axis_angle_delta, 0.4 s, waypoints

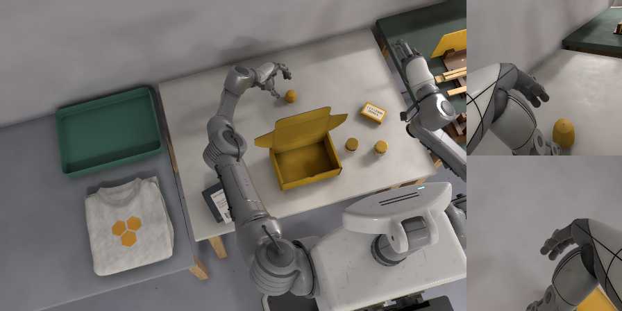R 636 -348 315, 82 -13 -56, 57 21 79, 77, tips 11 5 134, 25 97 136, 7 98 135, -11 44 71. L 770 -10 91, -26 -43 -86, -76 64 -9, 65, tips 12 -10 134, 25 -91 136, 7 -92 135, -11 -43 71. Base. Camera -37 299 1561, 37 -4 -93, -26 -96 -6

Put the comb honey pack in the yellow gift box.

right position: -1.7 -0.1 -10.6; rotation: 0.84 0.45 -0.31 35.3; gripper: 7.7; thumb: 0.0 0.0 0.0; index: 0.0 0.0 0.0; middle: 0.0 0.1 0.0; ring: 0.0 0.0 0.0
left position: 0.0 0.0 0.0; rotation: 0.58 -0.25 0.78 0.1; gripper: 6.5; thumb: 0.0 0.0 0.0; index: 0.0 0.0 0.0; middle: 0.1 0.0 0.0; ring: 0.0 0.0 0.0
base: 0.0 0.0 0.0
